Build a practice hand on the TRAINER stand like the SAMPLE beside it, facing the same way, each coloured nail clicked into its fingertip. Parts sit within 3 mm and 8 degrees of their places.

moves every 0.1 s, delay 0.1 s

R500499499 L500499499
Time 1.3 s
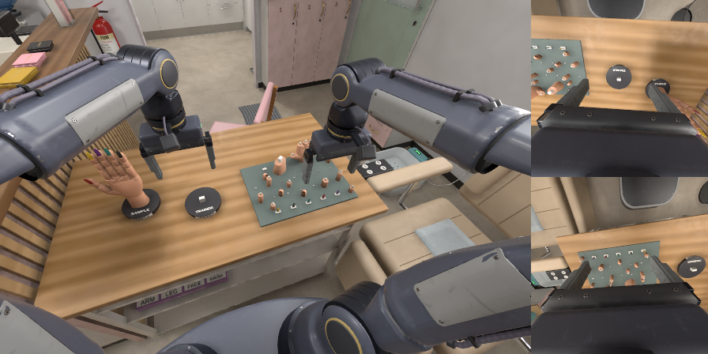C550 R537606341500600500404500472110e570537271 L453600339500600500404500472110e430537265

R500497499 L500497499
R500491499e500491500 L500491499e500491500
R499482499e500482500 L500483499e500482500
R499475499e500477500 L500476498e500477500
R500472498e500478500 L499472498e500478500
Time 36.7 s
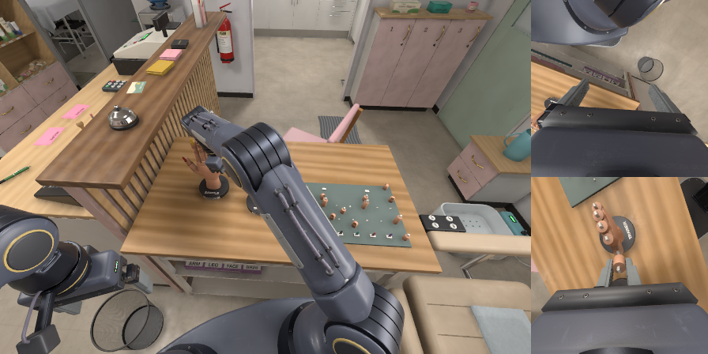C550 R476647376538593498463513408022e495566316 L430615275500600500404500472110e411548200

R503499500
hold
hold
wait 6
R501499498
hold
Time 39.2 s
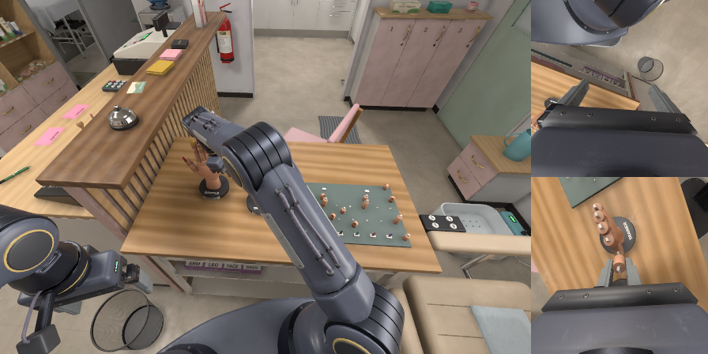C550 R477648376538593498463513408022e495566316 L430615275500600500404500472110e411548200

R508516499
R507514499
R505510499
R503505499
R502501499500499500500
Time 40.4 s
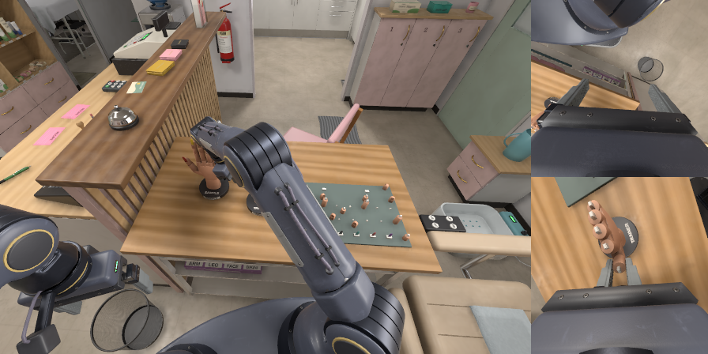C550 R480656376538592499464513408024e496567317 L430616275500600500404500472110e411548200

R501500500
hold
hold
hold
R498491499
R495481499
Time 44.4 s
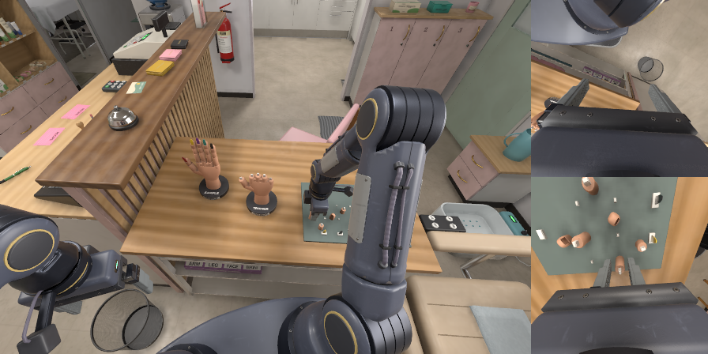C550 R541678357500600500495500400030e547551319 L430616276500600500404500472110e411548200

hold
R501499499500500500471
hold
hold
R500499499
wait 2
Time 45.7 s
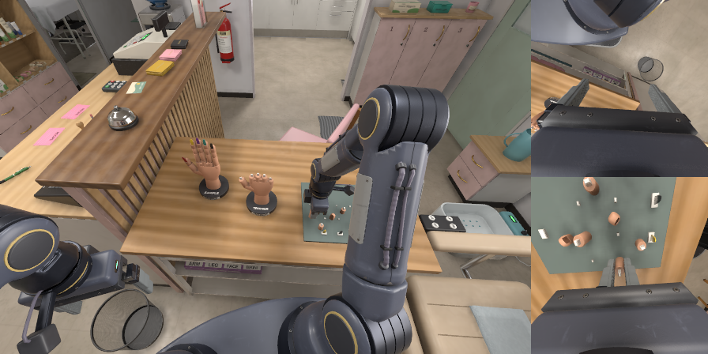C550 R541676357500600500495500400017e547550318 L430616276500600500404500472110e411548200

R466454511
R460454513e485488481
R456456514500501500500
R453457515
R453461515
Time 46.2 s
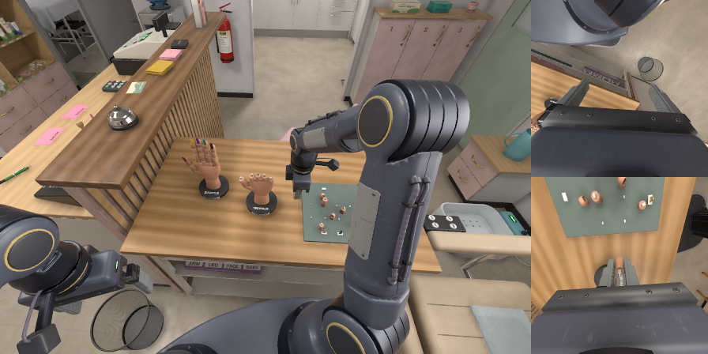C550 R522652364500600500495500400017e541542307 L430615276500600500404500472110e411548200

R452462516
R451465516
R453470515
R458478513
R469488510
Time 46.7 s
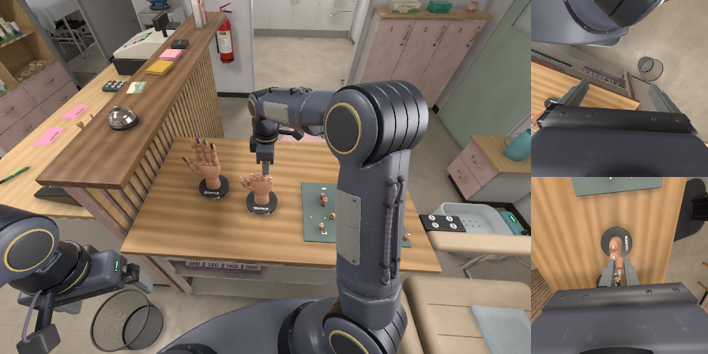C550 R499634371500600500495500400017e530544308 L430615276500600500404500472110e411548200

R480499506
R492506502
R499506500
hold
hold
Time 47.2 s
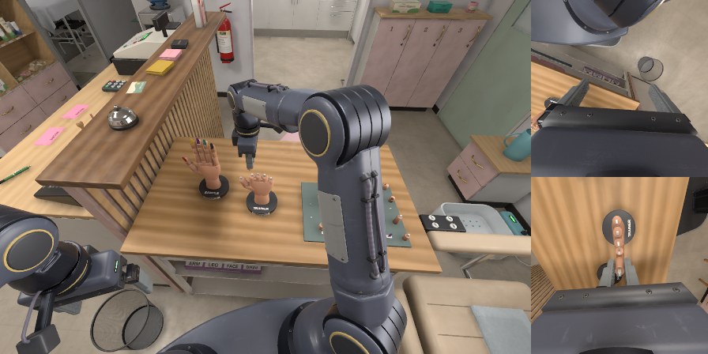C550 R487632375500600500495500400017e524547311 L430615275500600500404500472110e411548200

hold
hold
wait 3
R503503499500499500500
R505507499500498499500
R504511499
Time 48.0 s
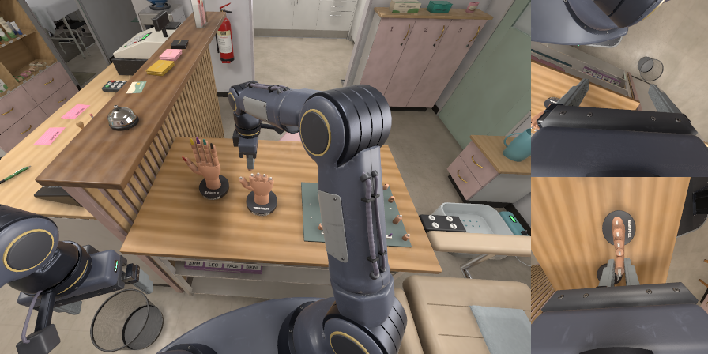C550 R488633375500600500495500400017e524547312 L430615275500600500404500472110e411548200

R502513499500499500500
R502512499
R502508499
R501503499
hold
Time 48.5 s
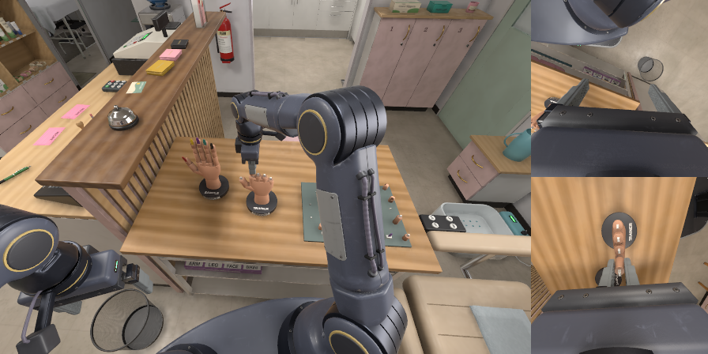C550 R488639375501600500497500400017e524548313 L430615275500600500404500472110e411548200

hold
R501501499
R501503499
hold
hold
hold
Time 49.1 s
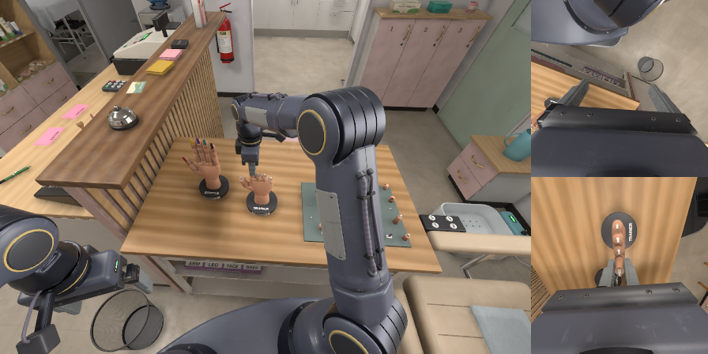C550 R488640375501600500497500400017e524548313 L430615275500600500404500472110e411548200

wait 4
R502501499
R502502499
R501502500
hold
hold
hold
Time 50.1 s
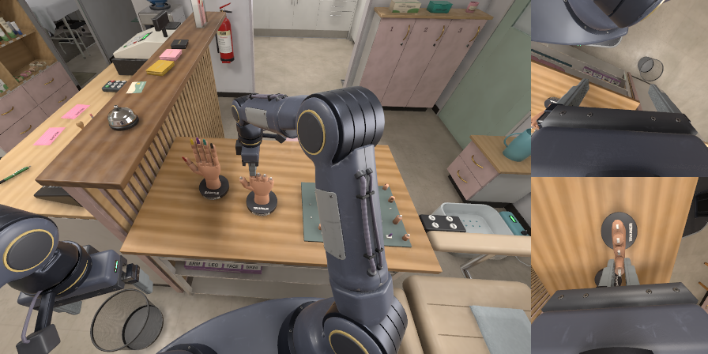C550 R488641375501600500497500400017e524549314 L430615275500600500404500472110e411548200

R501501499
R501502499
hold
R502501499
hold
hold
R502501499500500499513
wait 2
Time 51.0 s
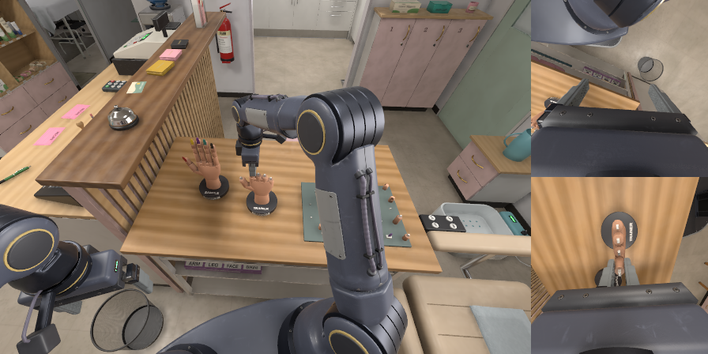C549 R488641375500600500497500400017e524549314 L430615276500600500404500472110e411548200

R502501499500500500500
hold
hold
hold
hold
hold
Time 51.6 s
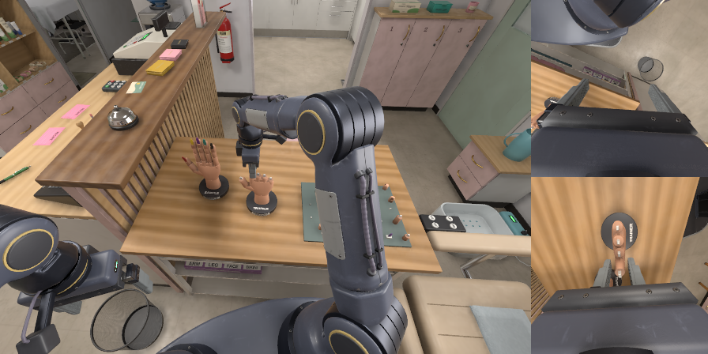C550 R489642375501600500497500400030e524549314 L430615275500600500404500472110e411548200

R500492499
R501483499
R503476499e502493492
R508475498
R523485498
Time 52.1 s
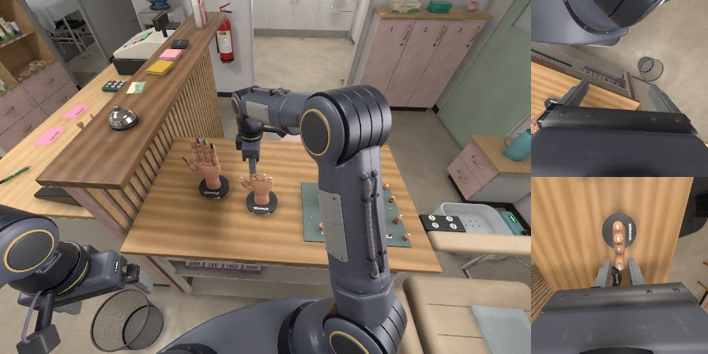C550 R489634375501600500497500400030e524547312 L430616275500600500404500472110e411548200

R540499497500500500493
R553512496500501500500
R558520495
R560526495500501500500
R558528495500501500500
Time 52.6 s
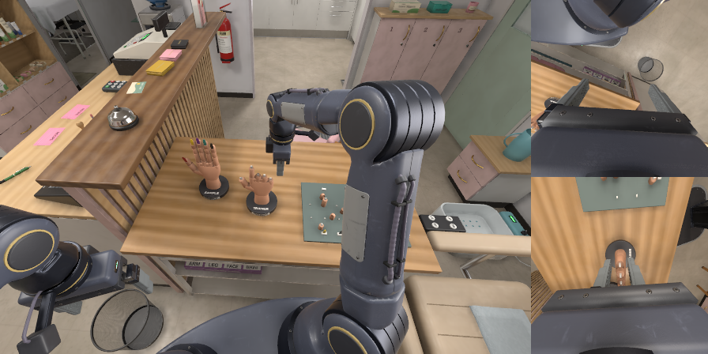C550 R513638374500600500496500400023e536543309 L430616276500600500404500472110e411548200

R558530495500501500500
R555531495500501500500
R555534496
R552535496501501500500e514511513
R542533496
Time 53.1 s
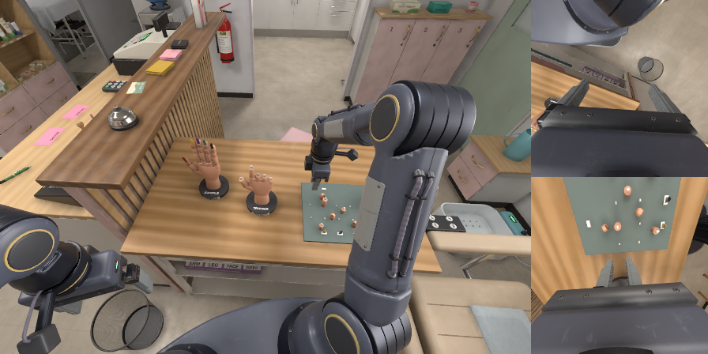C550 R543656372500600500494500400023e548545312 L430616276500600500404500472110e411548200

R531530496
R517522498
R507514499500500500500
R502506499
hold
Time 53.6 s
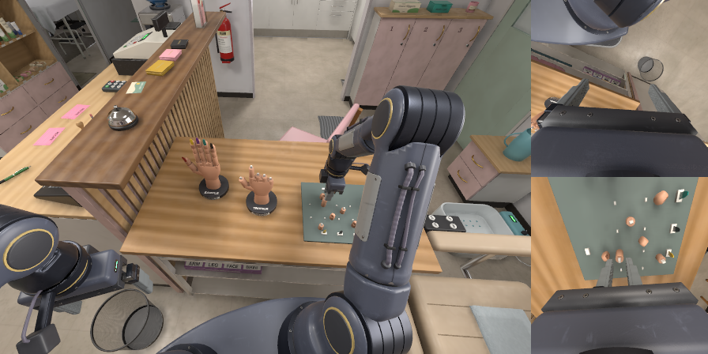C550 R554668371500600500494500400023e552551318 L430615276500600500404500472110e411548200

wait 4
R499499499
hold
hold
R500500499
hold
R500500499
R500504499500501500500
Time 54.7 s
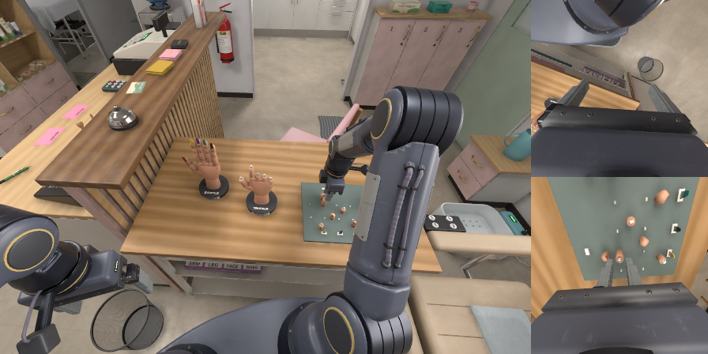C550 R554668371500600500494500400023e552551319 L430615276500600500404500472110e411548200

R499510499500502500500
R499517499500502500500
R500521500500502500500
R500518499
R500511499
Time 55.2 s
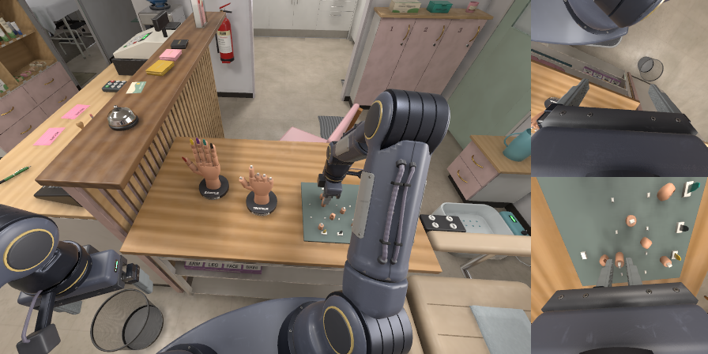C550 R554675371500600500491500400023e551555323 L430615276500600500404500472110e411548200

R500504499
hold
hold
R500500499500500500477
hold
hold
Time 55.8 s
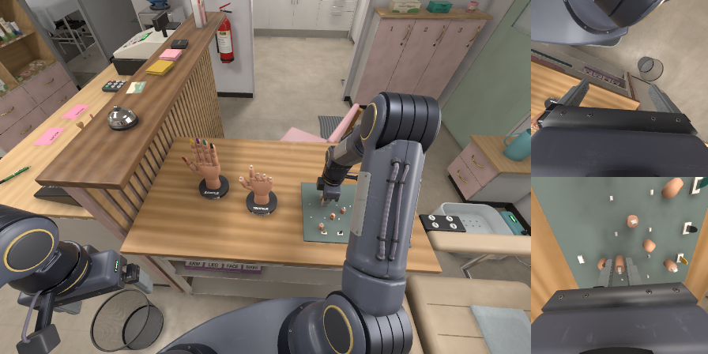C550 R554678371500600500491500400023e551556325 L430615276500600500404500472110e411548200

hold
hold
hold
hold
hold
R500491499
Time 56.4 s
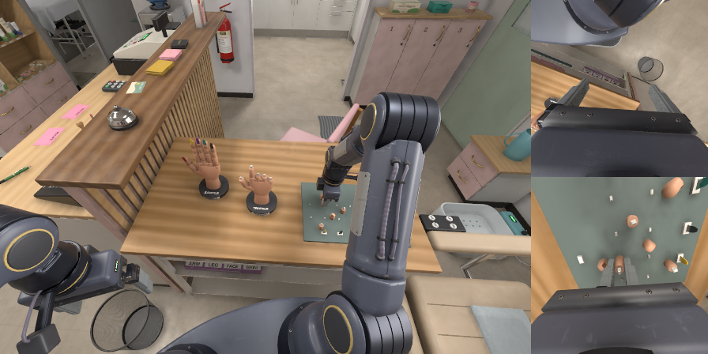C550 R554679371500600500491500400017e551556325 L430615276500600500404500472110e411548200

R498480499
R490465500
R479454500
R467449502500499500500
R458450502
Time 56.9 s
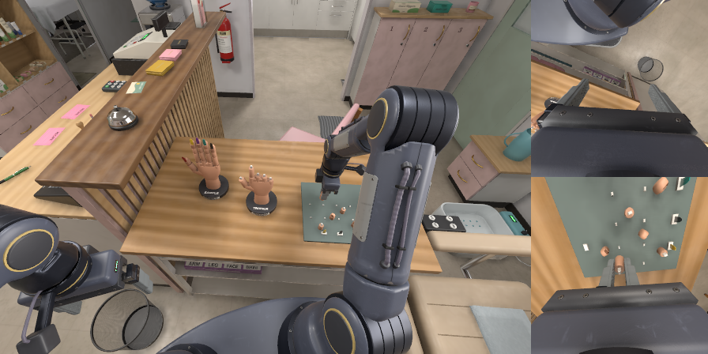C550 R549665371500600500490500400017e550549317 L430615275500600500404500472110e411548200

R451453503e481486481
R448457503
R445460503
R443462503500499500500
R444468503
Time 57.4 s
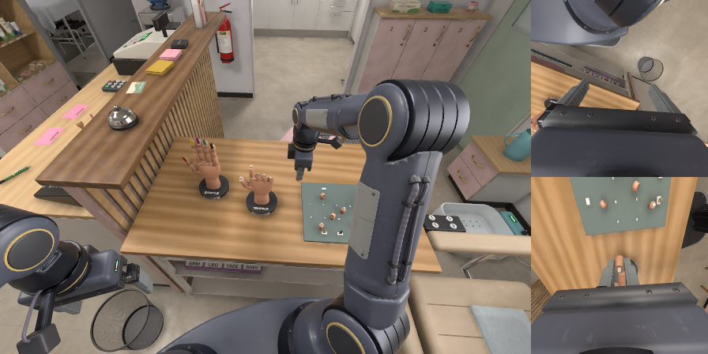C550 R523641373500600500491500400017e541543308 L430615276500600500404500472110e411548200

R442471503500499501500
R449480502
R459490502
R475501501
R489507500
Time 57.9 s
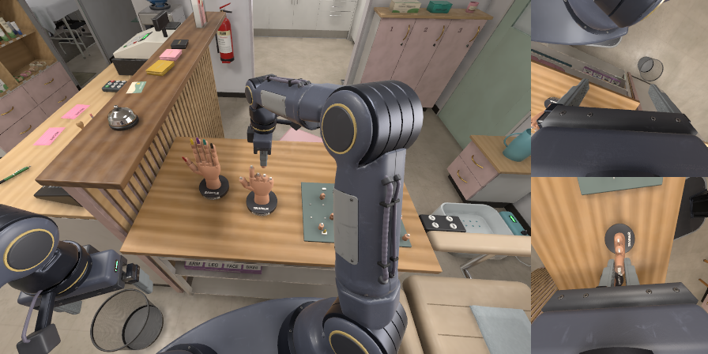C550 R496628375500600500493500400017e530544309 L430615276500600500404500472110e411548200

R498506499
hold
hold
hold
hold
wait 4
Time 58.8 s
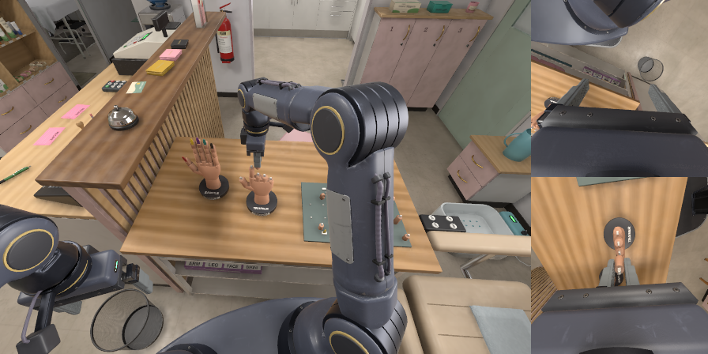C550 R493630375500600500493500400017e528545310 L430615275500600500404500472110e411548200

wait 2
R502505499
R502511499
R501516499
R501518499
R501515499
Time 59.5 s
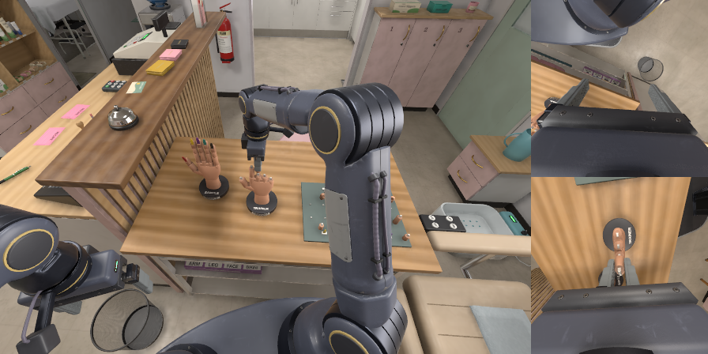C550 R493636375500600500493500400017e527546311 L430615276500600500404500472110e411548200

R501511499
hold
R501501499
R501501499
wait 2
R501501499500499500513
hold
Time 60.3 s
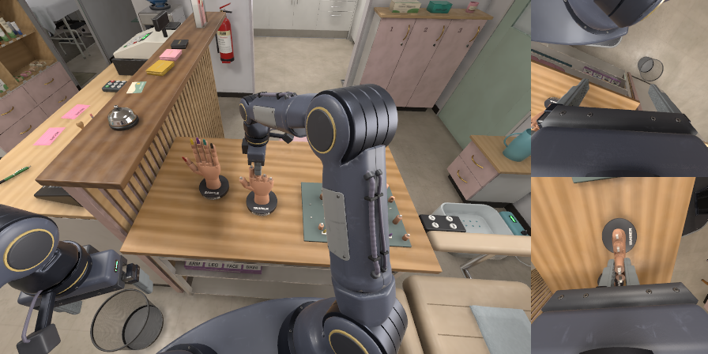C549 R493640375500600500493500400017e526547313 L430615276500600500404500472110e411548200

hold
hold
hold
hold
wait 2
R501491500500504500500
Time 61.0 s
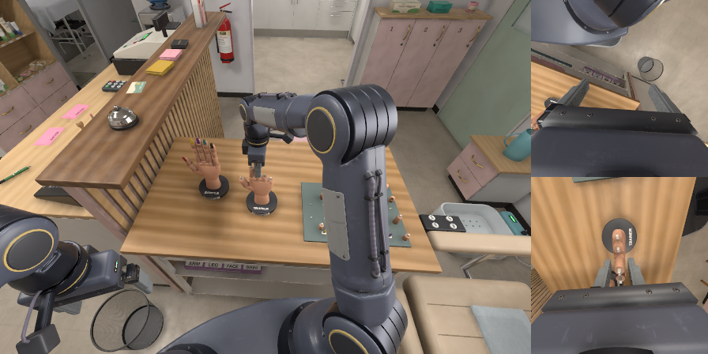C550 R493640375500600500494500400030e526547313 L430615275500600500404500472110e411548200

R502481500500509500500e497496493
R505466499500519500500
R511456499500529500500
R523458501500537500500
R534473502500540500500
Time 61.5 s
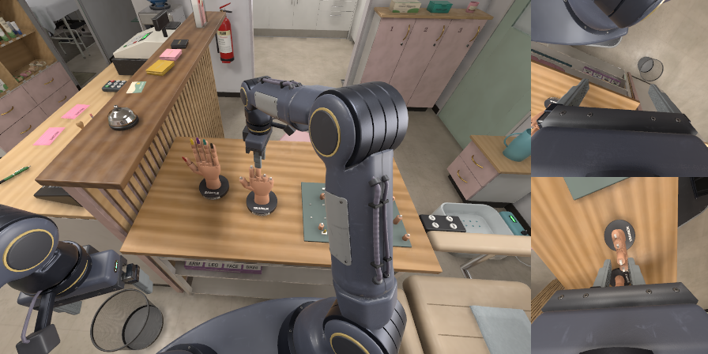C550 R495627375500600500467500406030e527544307 L430615275500600500404500472110e411548200

R542491502499542500500
R543508502499542500500
R542519502500544500500
R539524502500544499500
R536527501500544499500e495503505
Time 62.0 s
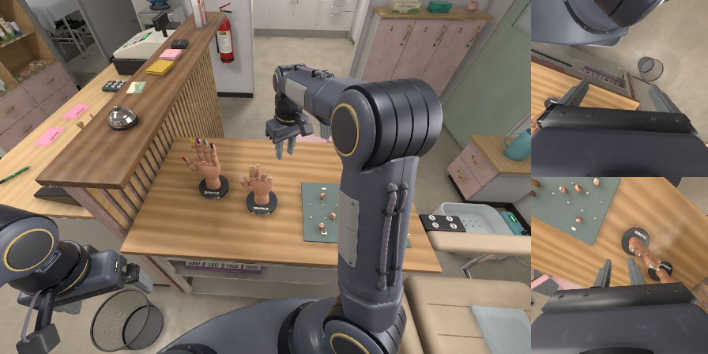C550 R515624377500600500410500456030e532541304 L430615276500600500404500472110e411548200

R534529501500544500500e492505508
R532530501501543500500
R532532501500543500500
R533535501500544500500
R533537501500543500500
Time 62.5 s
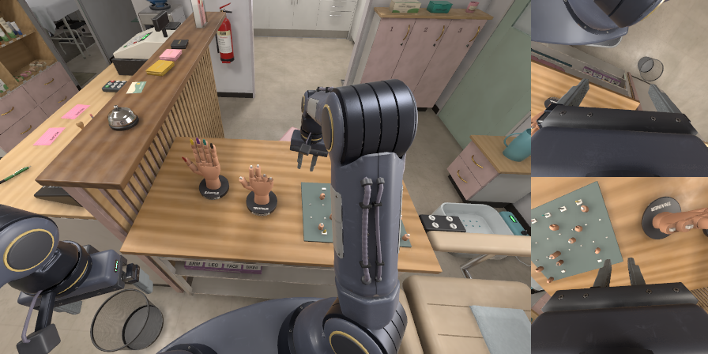C549 R533641378500600500406500535030e529545309 L430615276500600500404500472110e411548200

R534542501501543499500
R533544502501540499500
R528542501500530500500
R523538500500519500500
R514527499501508500500
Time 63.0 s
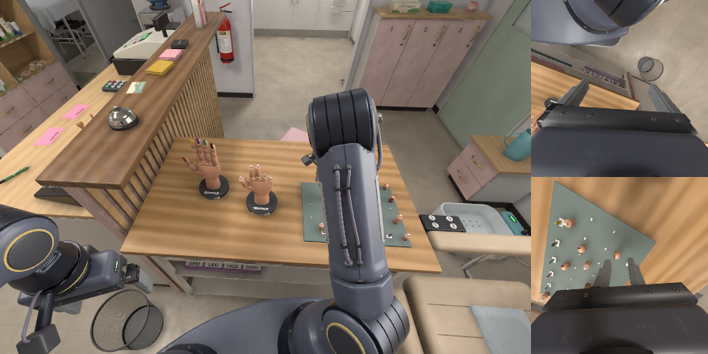C550 R550663379500600499454501589030e528555323 L430615276500600500404500472110e411548200

R505516499501502500500
R501507499
hold
hold
hold
hold
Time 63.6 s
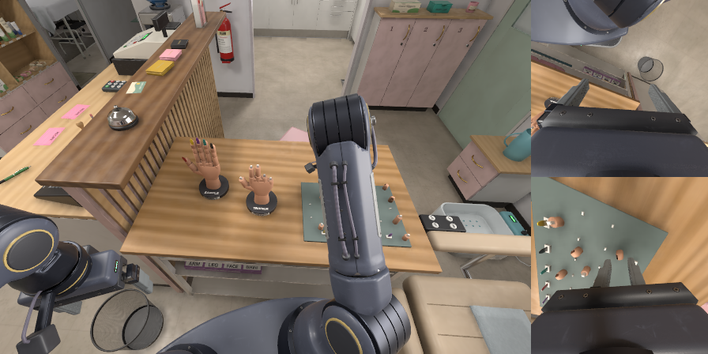C550 R554672379500600500461500592030e529559327 L430615275500600500404500472110e411548200

hold
R499499500
hold
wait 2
R501505499500501500500
R501511499500502500500
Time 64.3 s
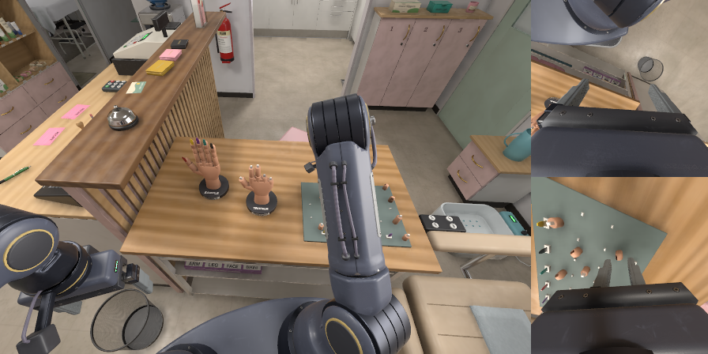C550 R554672379500600500461500592030e529560327 L430615275500600500404500472110e411548200

R500517499500503501500e497511509
R500521499
R501518499500501500500
R500512499
hold
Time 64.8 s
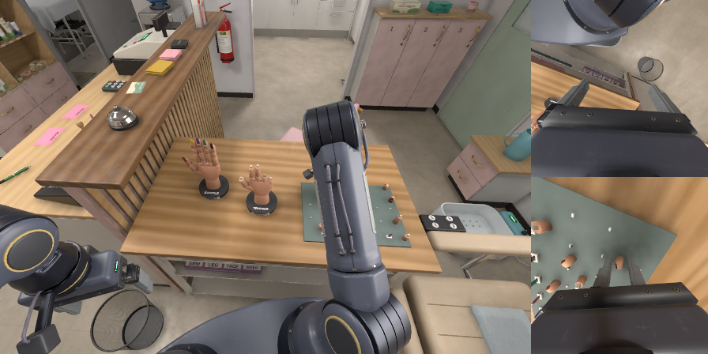C550 R554681379500600500464500593030e528565332 L430615275500600500404500472110e411548200

hold
hold
R501500499500500500470
hold
hold
R500499499
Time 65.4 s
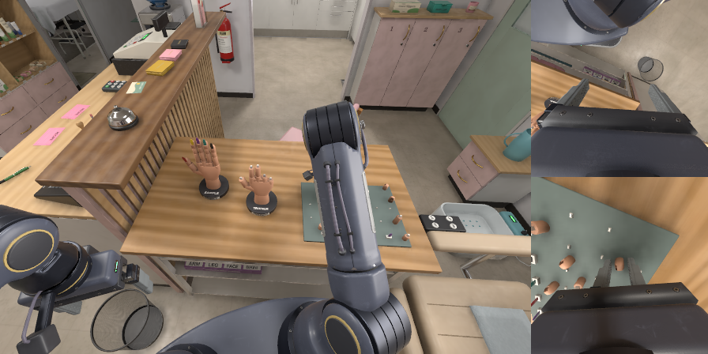C550 R554682379500600500464500593026e528566332 L430615275500600500404500472110e411548200

hold
hold
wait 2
R500491499
R500481499
R498466499500502500500
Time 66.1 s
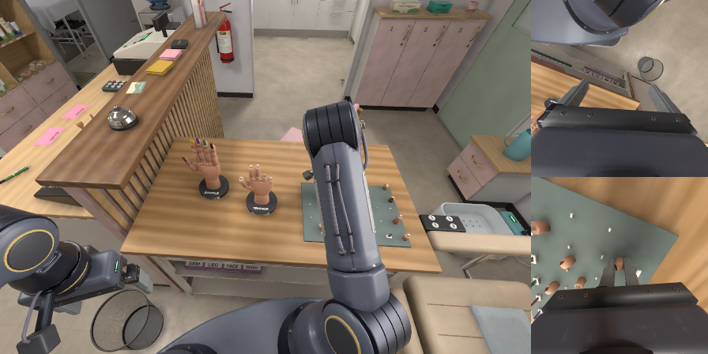C550 R554681379500600500464500593016e528565332 L430615275500600500404500472110e411548200

R494453499500504500500
R486444500500505500500
R478442499500506500500
R468444499500507499500
R460448498500508498500
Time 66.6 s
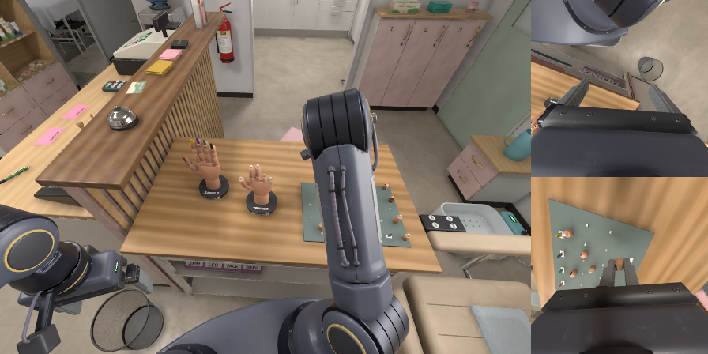C550 R548656379500600500471500596016e525553319 L430615275500600500404500472110e411548200

R454454498501508495500e467492472
R451462498501508492500
R445467499501509490500
R443473498501509489500
R443479497501508488500
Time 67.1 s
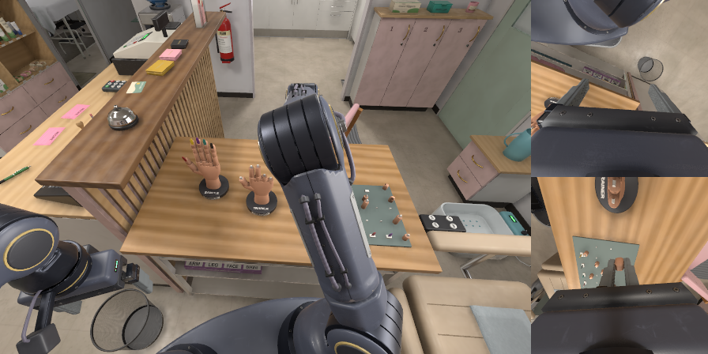C550 R523633379511599501486500599016e508549305 L430615276500600500404500472110e411548200

R441484497501508488500
R440491497501508489500
R438497497501508490500
R442507497500507492500
R448516496500506495500
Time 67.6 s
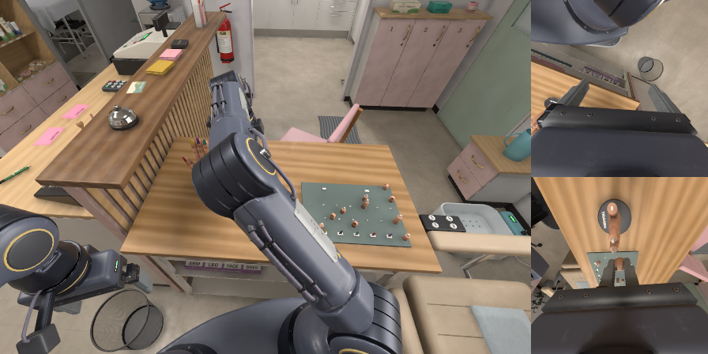C549 R494625378530595500499500600016e487562301 L430615276500600500404500472110e411548200

R464526497500504497500
R482530498e486522504
R495526498
R502516499500500501500
R504507499
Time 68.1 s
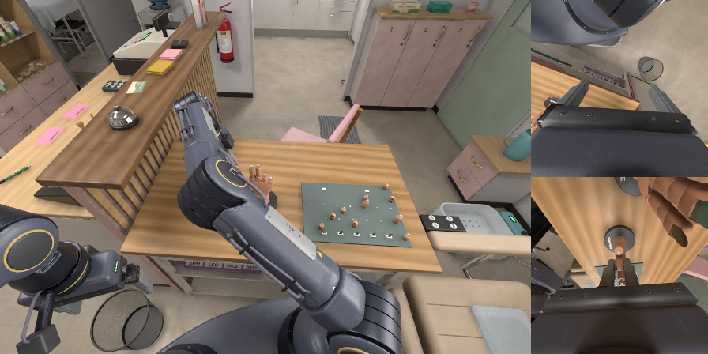C550 R474638376538593498507500600016e479575304 L430615275500600500404500472110e411548200

hold
hold
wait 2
R502500499
R503500499
hold
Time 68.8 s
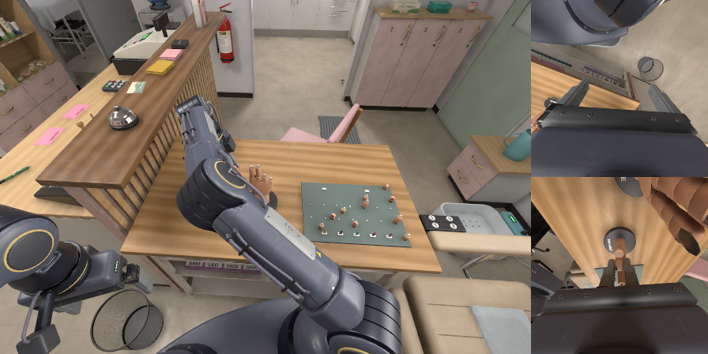C550 R475640376537593497507500600016e478575304 L430615275500600500404500472110e411548200

hold
hold
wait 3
R503504499
R505510498
R507514498
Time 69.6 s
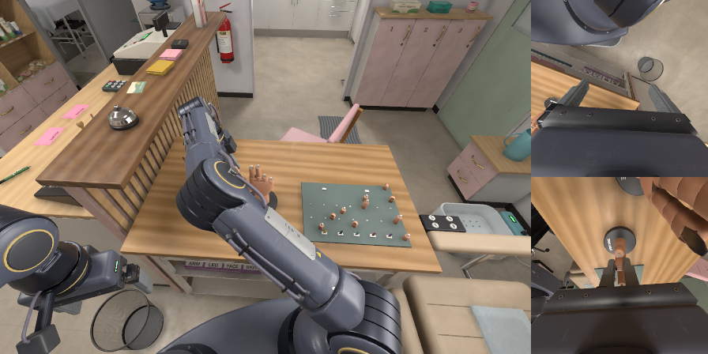C550 R475642376537593497507500600016e478575304 L430615275500600500404500472110e411548200

R508516498
R507514499
R506510499
R504506499
hold
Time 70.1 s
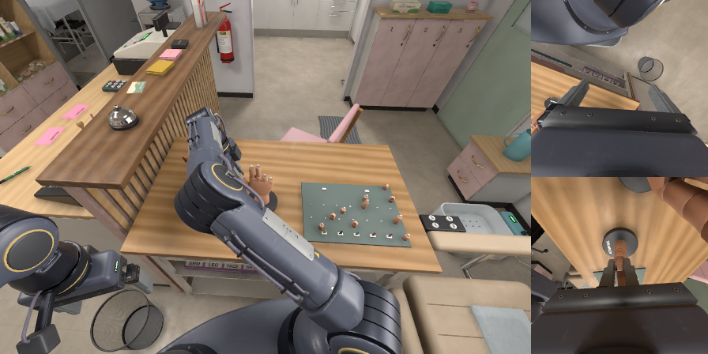C550 R478649376537593497507500600016e477576304 L430615275500600500404500472110e411548200

hold
R502500500500500500513
hold
hold
hold
hold
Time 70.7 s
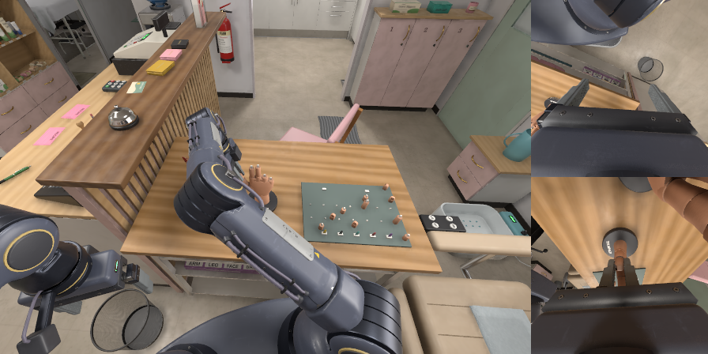C549 R478649376538593497507500600021e477577304 L430615276500600500404500472110e411548200

R501499499
hold
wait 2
R498492500
R496483499
R497468498500500501500
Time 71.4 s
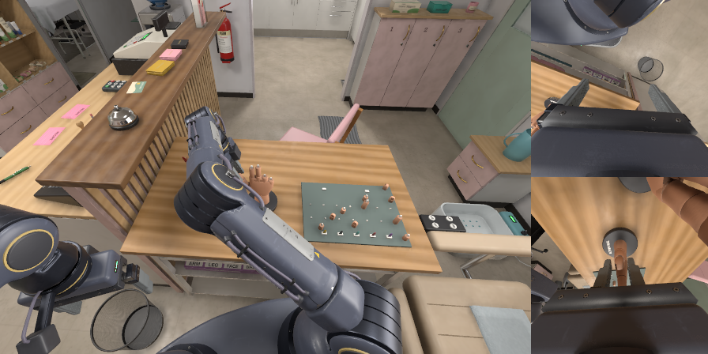C550 R478647376537593498507500600029e477576304 L430615275500600500404500472110e411548200

R502457495
R519457489500500502500
R536465484500500504487
R551479481500500505500e518464475
R559491479500500505500
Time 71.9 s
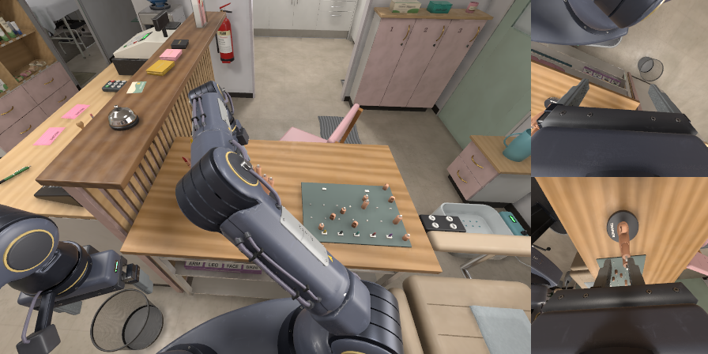C550 R487628371533594498507500600029e483564298 L430615275500600500404500472110e411548200

R563500479500500506500
R561506480500500506500
R561511481501500506500
R561514481501500507500
R560516481500500508500
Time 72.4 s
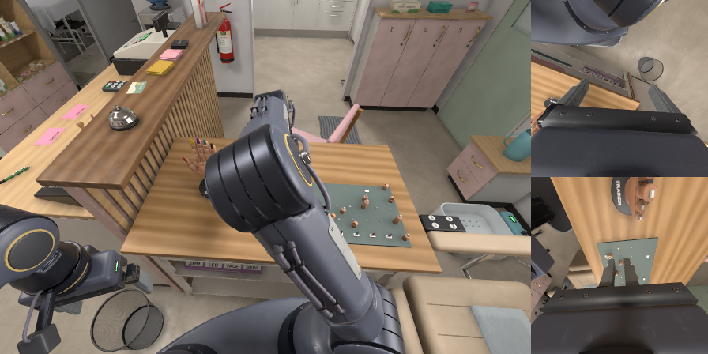C549 R519631361522598499507500600016e498547289 L430616276500600500404500472110e411548200

R560518481500500507500
R559519482501500507500
R558521482501500507500
R558523482500500506500
R558524482500500505500
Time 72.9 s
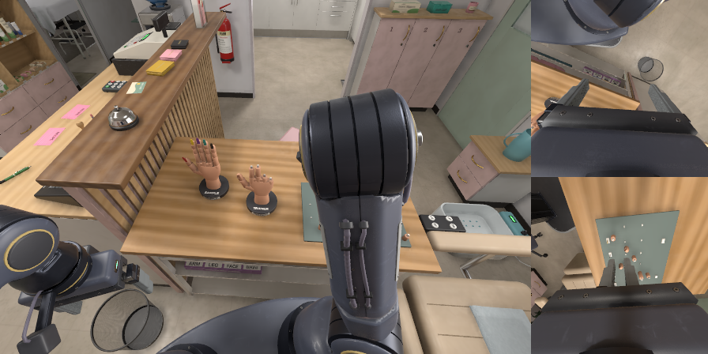C549 R550641351508600499506500600016e520538291 L430616276500600500404500472110e411548201

R557526483501500505500
R555527484501500504500
R554530483500500503500
R551532485
R542531488
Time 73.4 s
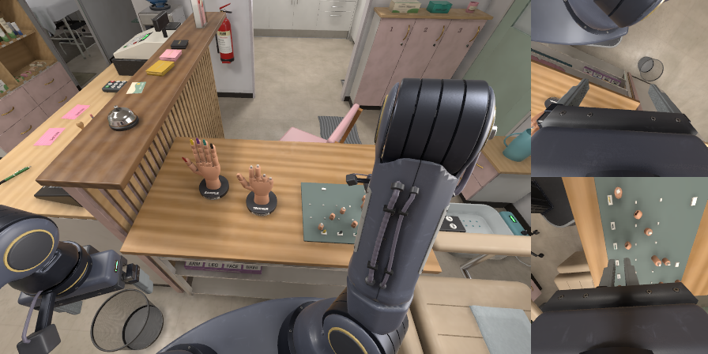C549 R579657342500600499506501600016e543539301 L430616276500600500404500472110e411548200

R532529490
R518523493
R507515497
R501507498
R500502499
